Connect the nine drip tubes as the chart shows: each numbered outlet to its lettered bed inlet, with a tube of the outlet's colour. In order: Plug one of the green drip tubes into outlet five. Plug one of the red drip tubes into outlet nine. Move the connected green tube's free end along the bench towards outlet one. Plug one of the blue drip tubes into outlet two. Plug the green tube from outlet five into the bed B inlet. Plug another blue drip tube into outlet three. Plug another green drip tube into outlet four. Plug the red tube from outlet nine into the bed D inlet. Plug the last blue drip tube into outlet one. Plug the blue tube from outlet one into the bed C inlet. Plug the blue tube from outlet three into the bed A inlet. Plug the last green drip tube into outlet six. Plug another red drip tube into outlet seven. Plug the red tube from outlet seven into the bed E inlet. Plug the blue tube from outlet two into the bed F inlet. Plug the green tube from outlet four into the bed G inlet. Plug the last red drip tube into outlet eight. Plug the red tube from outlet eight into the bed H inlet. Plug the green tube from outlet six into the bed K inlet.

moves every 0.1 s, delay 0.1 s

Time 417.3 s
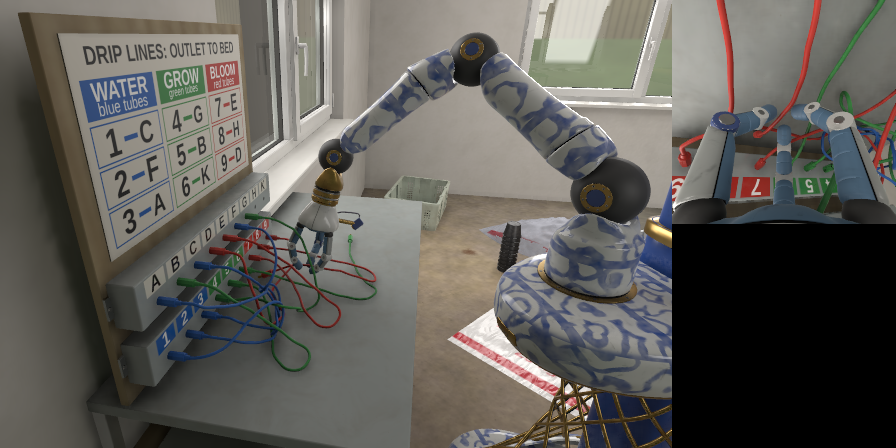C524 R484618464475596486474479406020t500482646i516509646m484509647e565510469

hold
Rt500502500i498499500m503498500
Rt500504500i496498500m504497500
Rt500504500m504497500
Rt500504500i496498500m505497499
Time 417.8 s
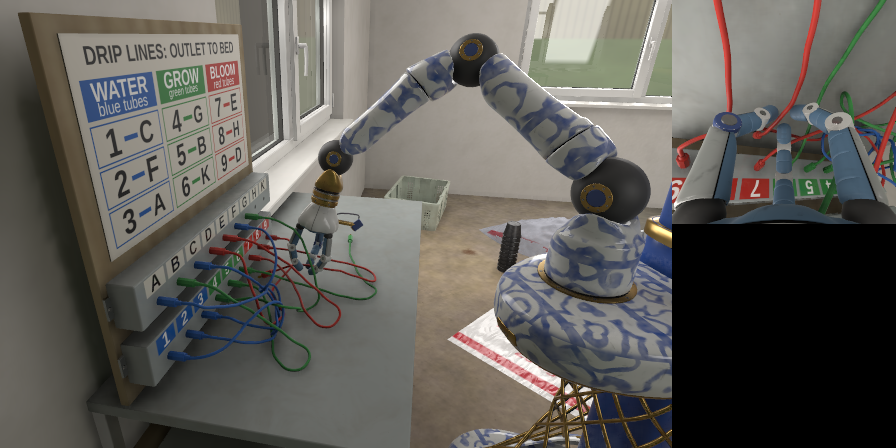C524 R484618464474596486474479406014t500485646i513508646m487507647e565510469

Rt500504500i496498500m505497499
Rt500504500m505498500
Rt500505500i496498500m504498500
Rt500505500i496498500m505497500
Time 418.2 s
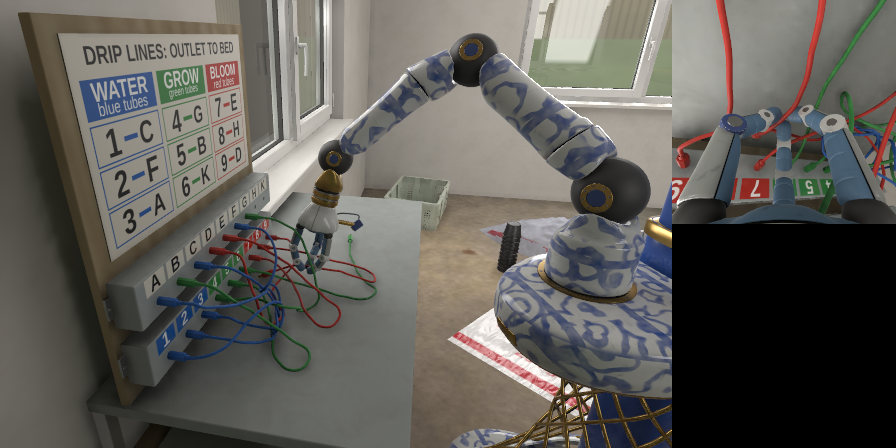C524 R484618464474596486474479406007t500489647i510506647m490506648e565510469

Rt500506500i496497500m506496499
Rt500507499i495497499m507496498
Rt500502499i494496499m504498498
Rt500504498i497498498m505497497
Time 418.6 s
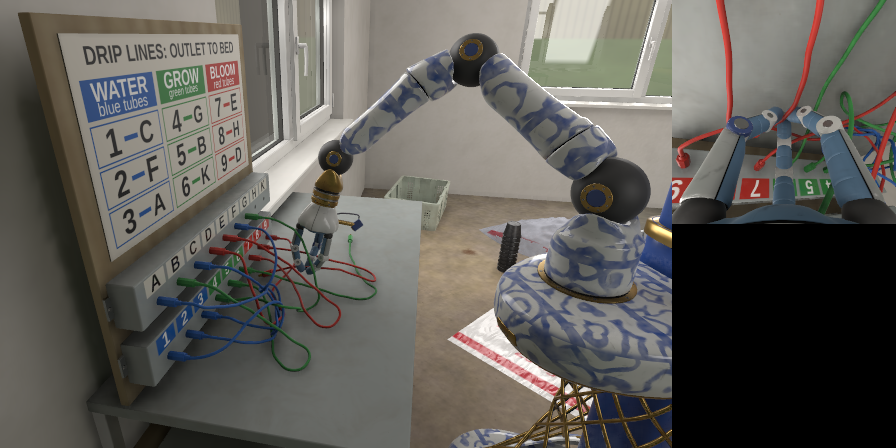C524 R484618464474596486474479406005t500491649i509506648m491506649e565510469

Rt500512494i488492493m515491491
Rt500519489i480488485m523486484
Rt500524486i475485480m529483478
hold
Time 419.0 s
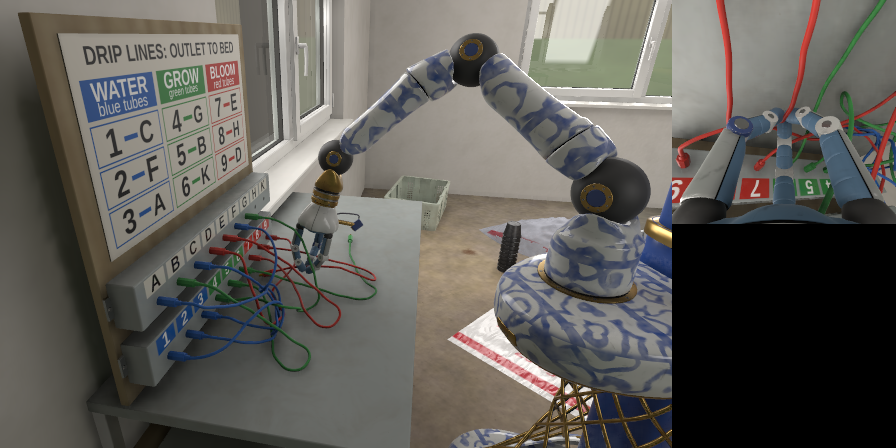C524 R484618464474596486474479406000t500492647i507505646m494504647e565510469

R501499500t500522487i476485482
R505497500
R510495499
R513494498
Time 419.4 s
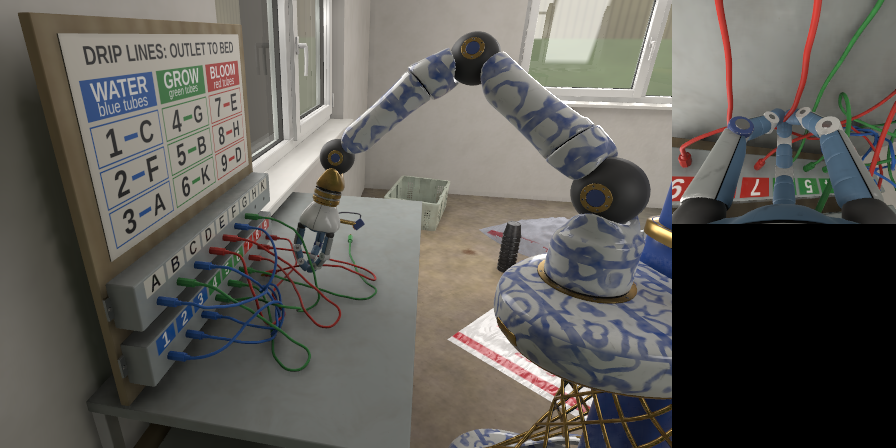C524 R486617463474596486474479406000t500493647i507505646m495503647e567508469

R514493497
R516491497
R517488498
R517485498
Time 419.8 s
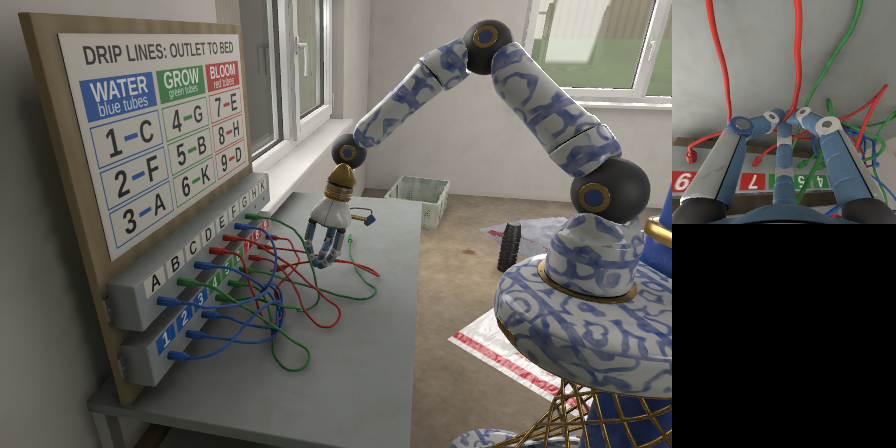C524 R492613462474596486474480406000t500493647i507505646m496503647e572503468

R516482498
R516478499
R514476500
R512478500
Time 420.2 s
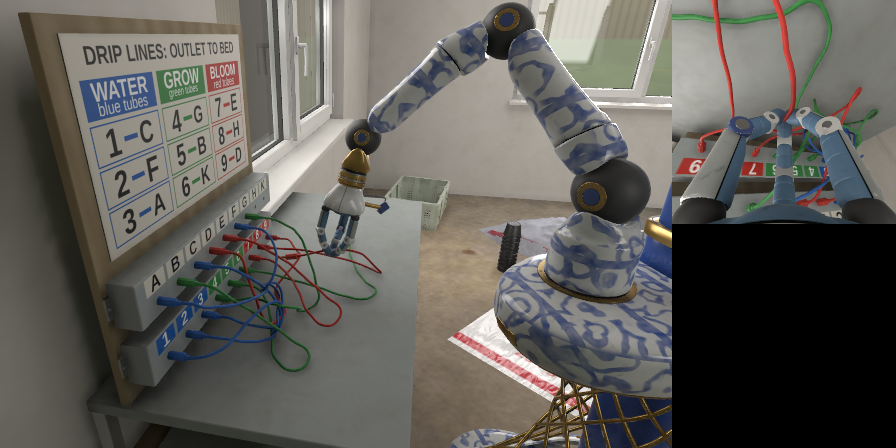C524 R499604462474596487474480406000t500493647i507505646m496503647e580496465

R510482500
R506489500
hold
hold
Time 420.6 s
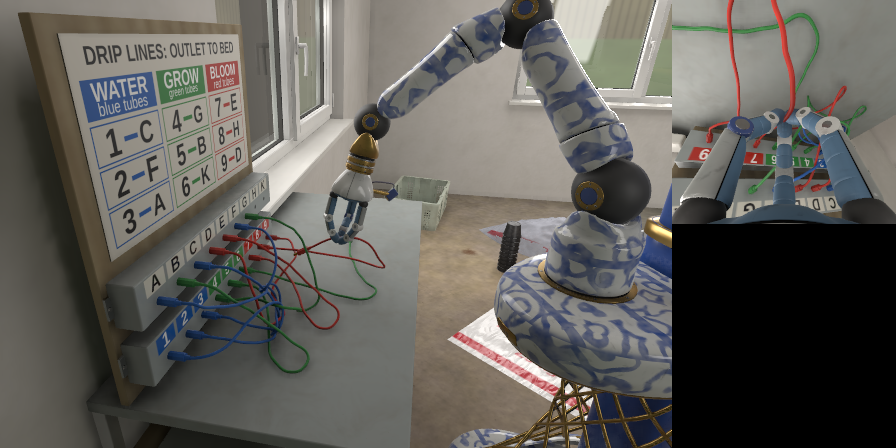C524 R502599462474596486474480406000t500493647i507505646m496503647e584493464

hold
hold
hold
hold
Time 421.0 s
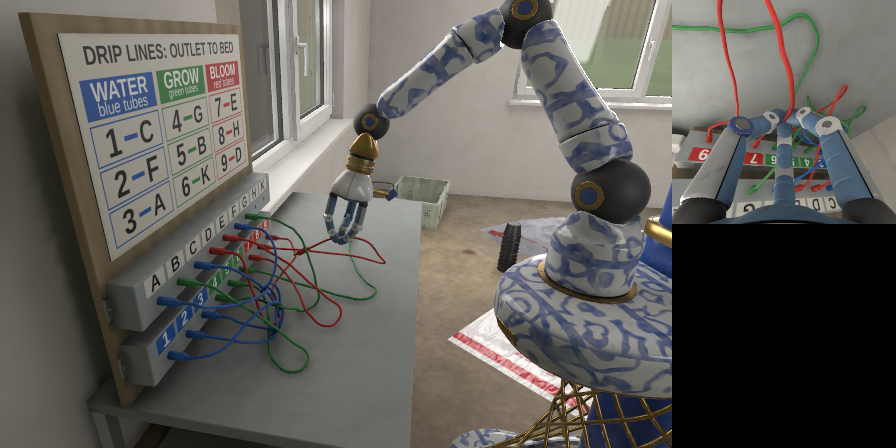C524 R502599462474596486474479406000t500493647i507505646m496503647e584493464

hold
hold
hold
hold
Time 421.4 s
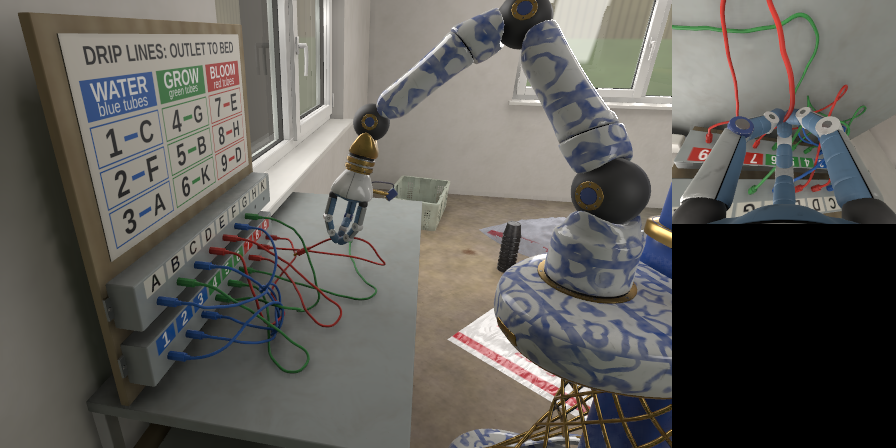C524 R502599462475596486474479406000t500493647i507505646m496503647e584493464

R501497506
R502495512
R503494516500501500500
R503493518500503499500
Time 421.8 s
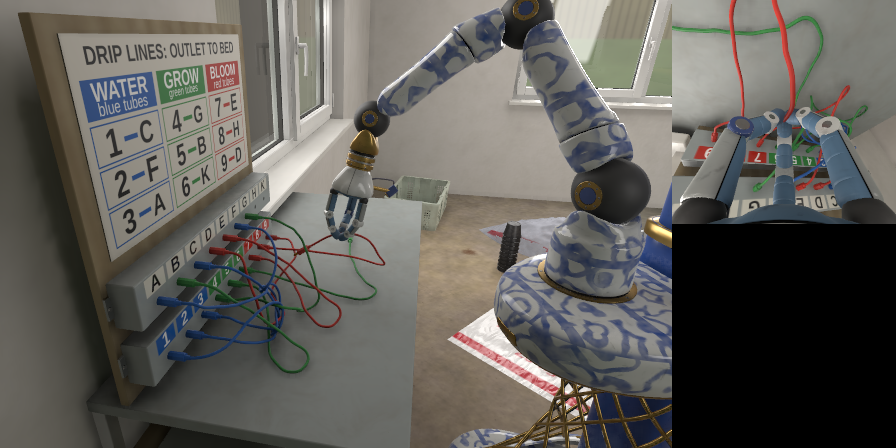C524 R502598466474596486474479406000t500493647i507505646m496503647e586493465

R503494521500506497500
R503495524500509495500
R502499525500512493500e495506505
R502504527500515492500e491508505
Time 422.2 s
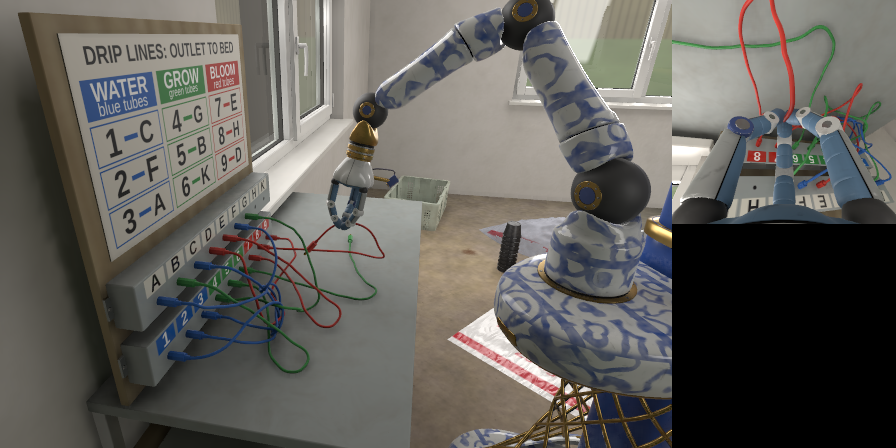C524 R504596476479597489461481410000t500493647i507505646m496503647e585494466

R501509529501518491500
R500514528502520491500
R499521526503522490500
R499527524503522490500
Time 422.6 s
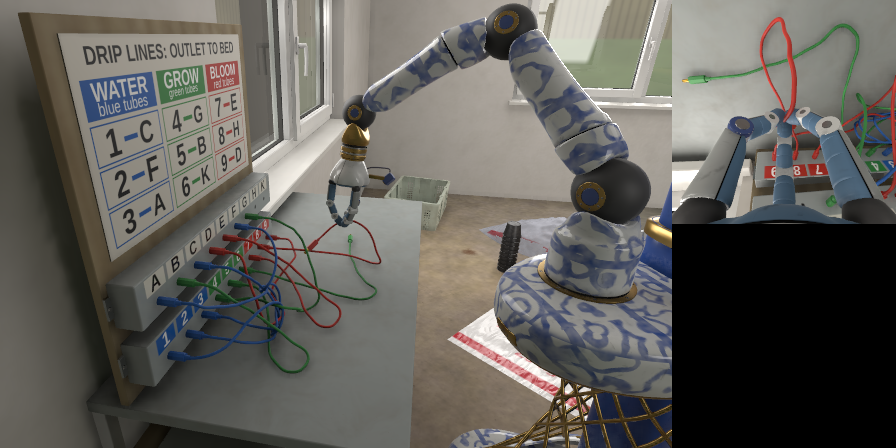C524 R505602488491599495434490425000t500493647i507505646m496504647e577500468

R498533516503520492500
R498537508504517494500
R498539502503511496500
R498536498
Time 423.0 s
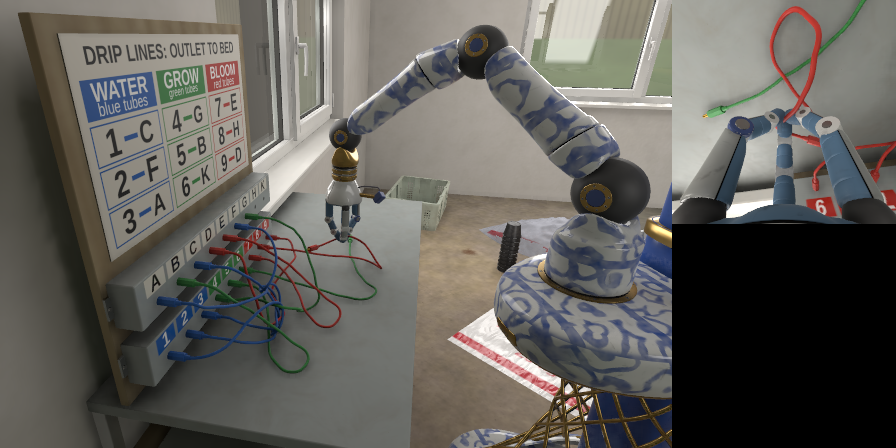C524 R504618493500600499417499444000t500493647i507505646m496504647e566509469

R499528498
R500519498t500520487i477485482m524485481
R500509499t500512492i485490489m515490488
Rt500495498i501499497m497500497
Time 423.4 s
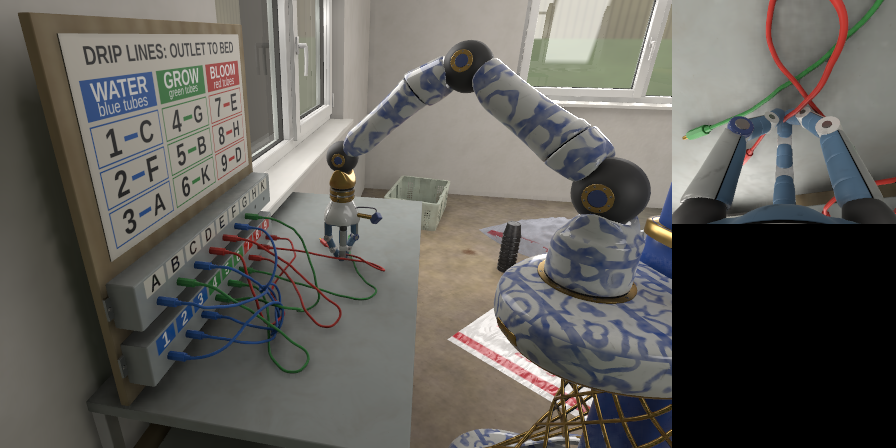C524 R504627492500600500417500444000t500493647i507505646m496503647e563513470

Rt500484500i513506500m485508500
Rt500482501i515508501m482510501
Rt500485500i516509502m484509501
R500500500t500495500i507504501m493504501
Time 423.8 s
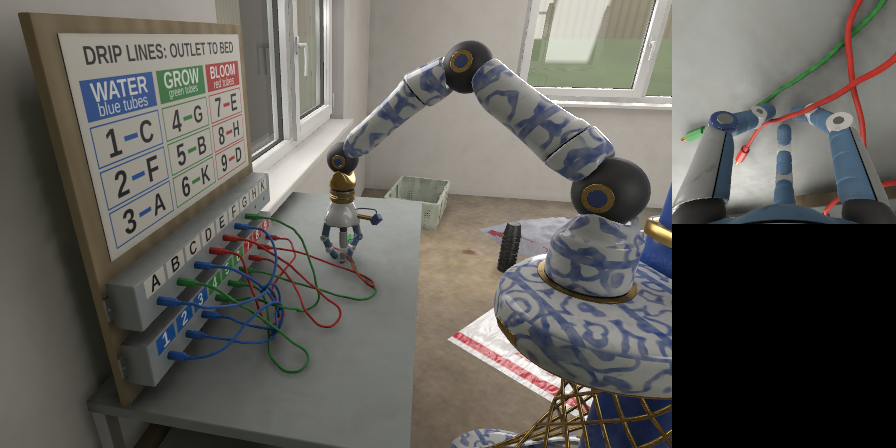C524 R504626492500600500417500444030t500476647i519511646m481512646e563513470

hold
R500498500
R500490500t500501500i499499500m501499500
R499482501
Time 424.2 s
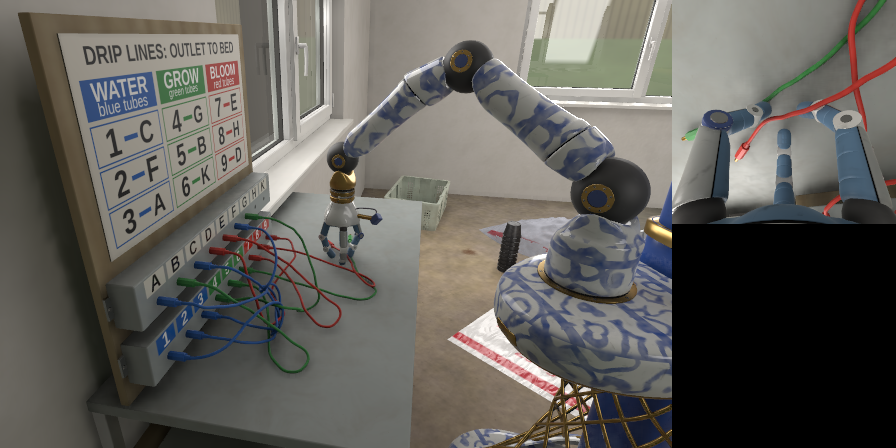C524 R503625492500600500417500444034t500475647i521513646m479513647e564512470

R497478504
R494479509
R489485519
R483492528500501500500
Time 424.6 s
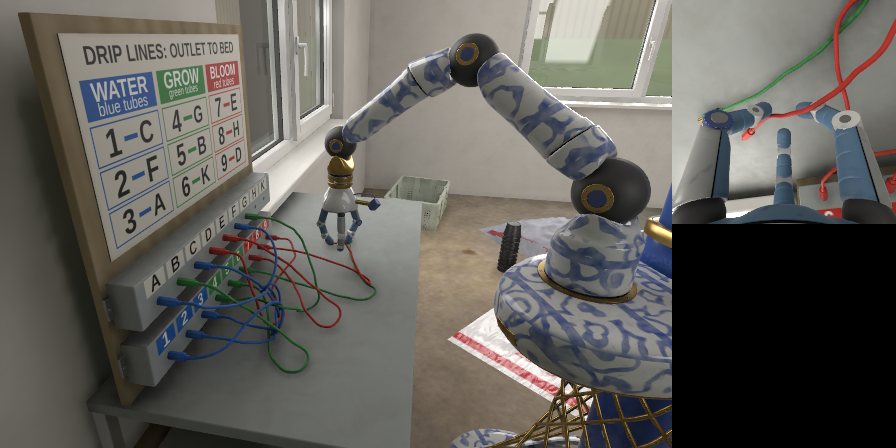C524 R501616497499600500417500444033t500475647i521512646m479512647e565511470

R481498532
R481500532
R484500527
R488500520501501500500
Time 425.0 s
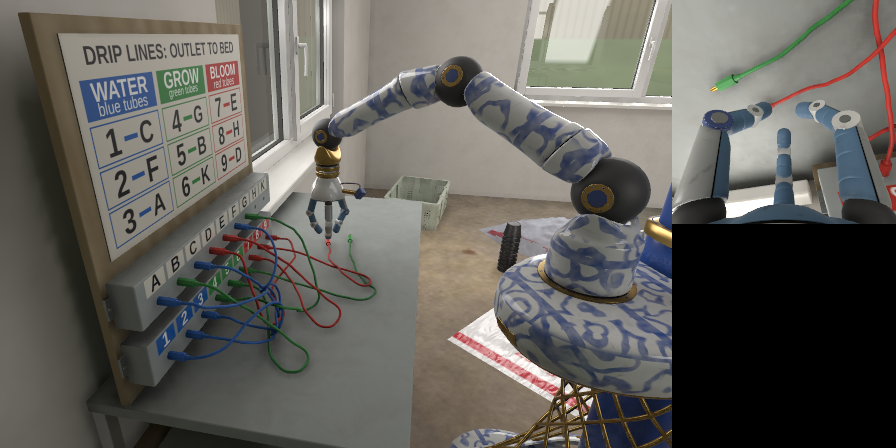C524 R493616510500600499417500445033t500475647i521512646m479512647e560523474

R494500510
R498500503
hold
hold
R501499501500504500500
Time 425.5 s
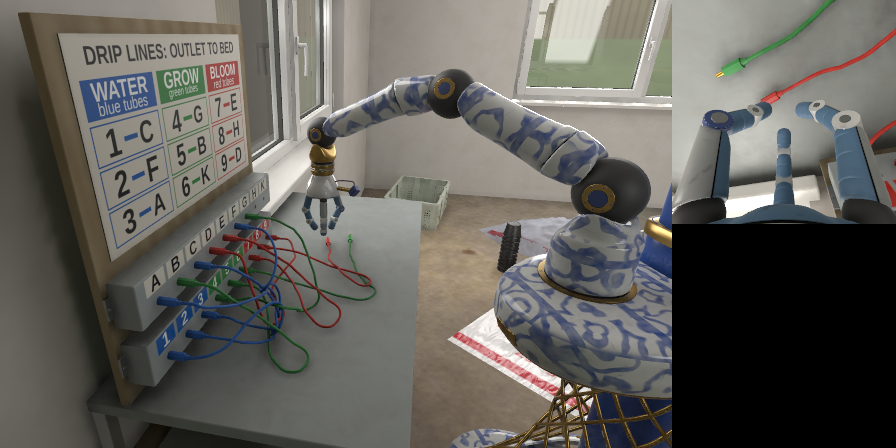C524 R492616513500600500416500445033t500475647i521512646m479512647e558526474

R502499502500510500500
R503500502500517500500
R504500503500522500500
R504500503500523500500
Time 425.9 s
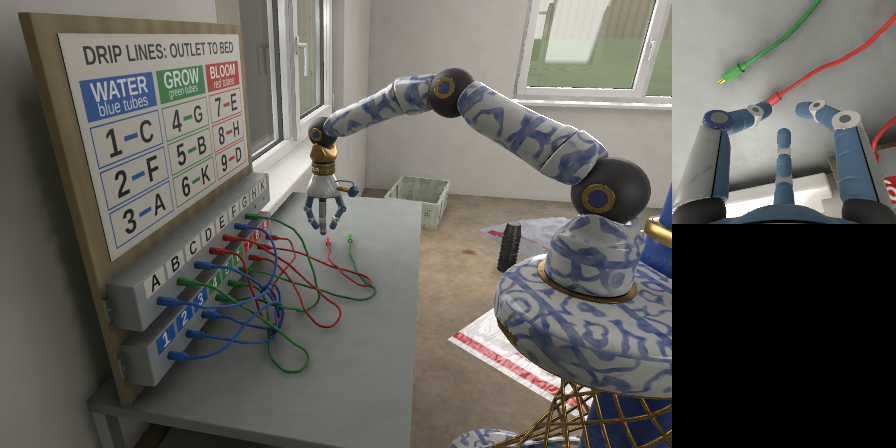C524 R493616513500600500408500462033t500475647i521512646m479512647e558525474

R503500503500520500500
R503499502500512500500e502499502
R503499503500506500500
hold
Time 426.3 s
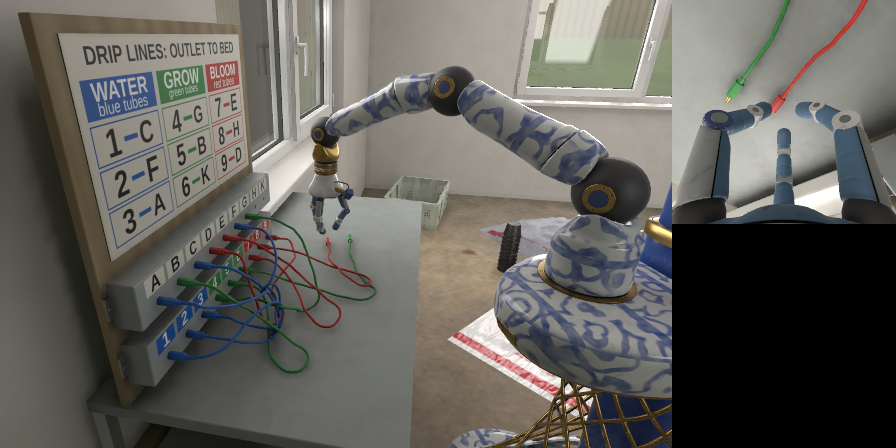C524 R494616515500600500401500485033t500475647i521512646m479512647e559525474

hold
R500500499500500500500
hold
R500501500
R499508501
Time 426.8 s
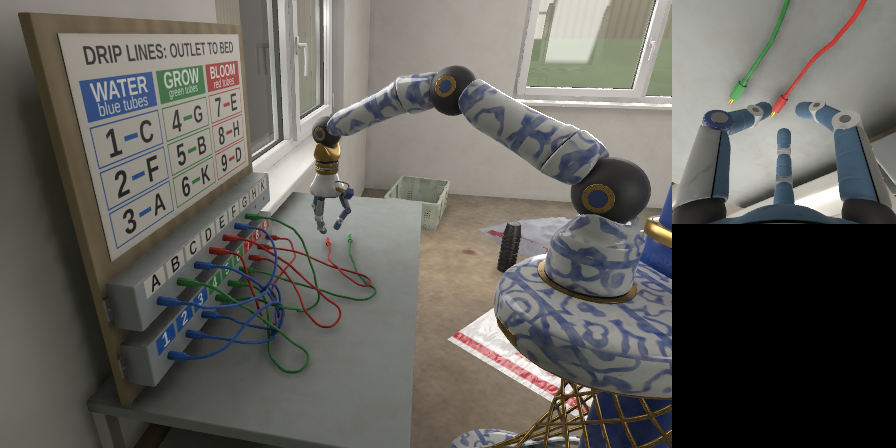C524 R494616515500600500401500487033t500475647i521512646m479512647e559525474

R499516501500499500500
R498521501500498500500
R498523500500498500500
R499520500
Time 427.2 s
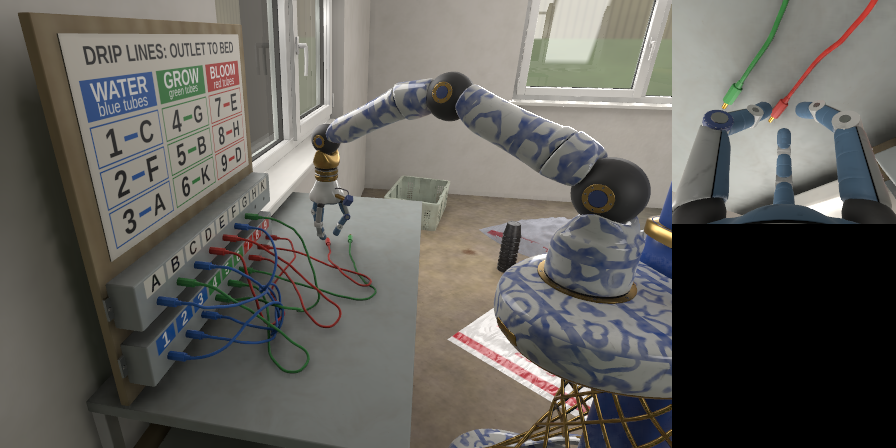C524 R494623515500600500401500485033t500475647i521512646m479512647e557530475

R500514500500499500500
R501507501
hold
R500503500
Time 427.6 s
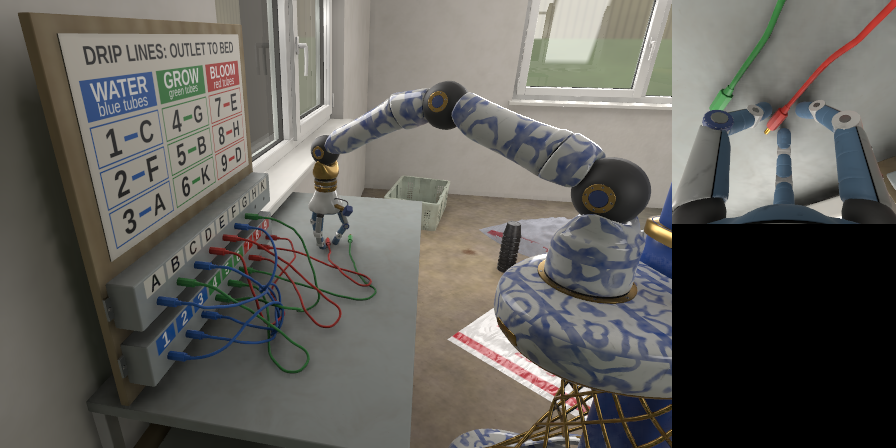C524 R493627515500600500401500484032t500476646i521512646m480512646e556532476

Rt500502500i498499500m501499500
Rt500504500i496498500m503498500
hold
Rt500505500i496498500m503498500
Rt500505500i496498500m503498500
Ri496498500m503498500
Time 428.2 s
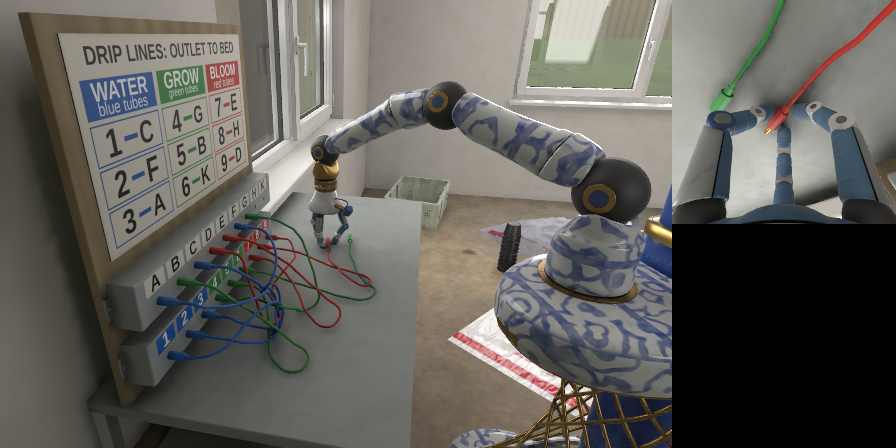C524 R493627515500600500401500484024t500480646i517510646m483510646e556532476

Rt500505500i496498500m503498500
Rt500505500i496498500m503498500
Rt500505500i496498500m504498500
Rt500501499i499499499m501499499
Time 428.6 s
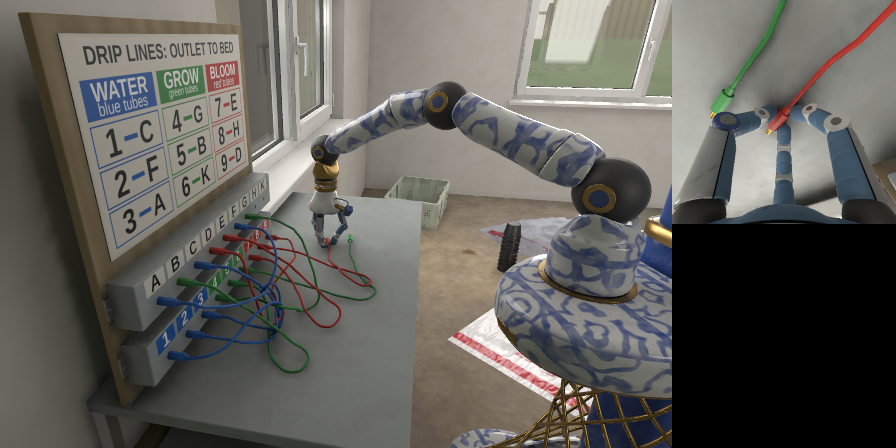C524 R494627515500600500401500484017t500483647i513508647m485509647e556532476

Rt500509496i490493494m510494495
Rt500517491i481488487m518489488
Rt500522488i475485482m524486483
Rm519487485
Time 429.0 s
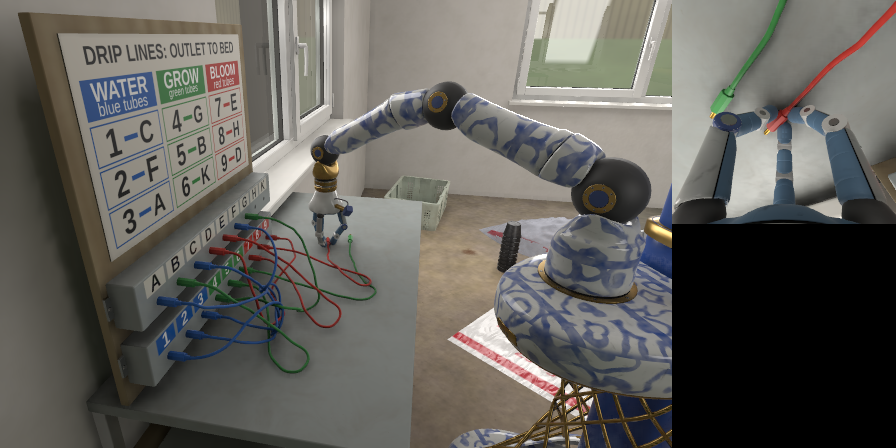C524 R494627515500600500401500484008t500484646i508507644m493506643e556532476

R500502500i480486484m516488487
R500499500m515488488
R500495500
R500489500t500519490i483487487m513489490
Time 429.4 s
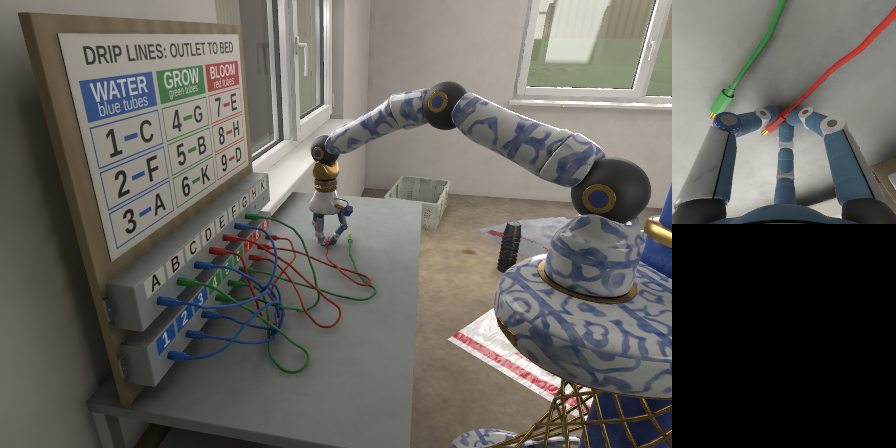C524 R493627515500600500401500484007t500484646i507507644m495506642e556532476

R500486500t500515493i487490491m509492494
R500488500
R500492500
R500496500t500516492
